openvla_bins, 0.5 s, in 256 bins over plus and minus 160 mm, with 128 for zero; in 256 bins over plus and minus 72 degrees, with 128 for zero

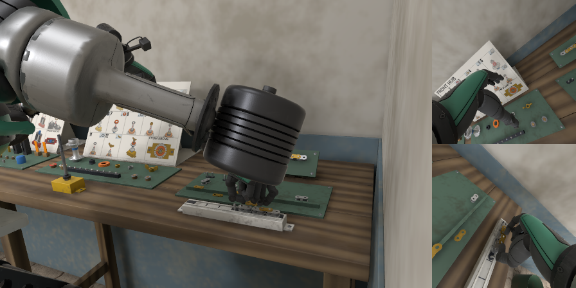R 76 134 711, 7 96 27, 91 5 -41, 13, tips 17 27 107, 18 65 108, 7 45 63, -10 42 57, -22 41 52. L -209 -120 995, 6 96 28, -43 27 -86, 96, tips 15 12 123, 21 -106 124, 4 -106 125, -13 -107 122, -28 -104 102. Base. Camera 370, -6 -96 -28

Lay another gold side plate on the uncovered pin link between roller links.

128 130 130 128 128 128 0 128 128 128 128 128 128 128 128 128 128 128 128 128 128 128 128 128 128 128 128 128 255 128 128 128 128 128 128 128 128 128 128 128 128 128 128 128 128 128 128
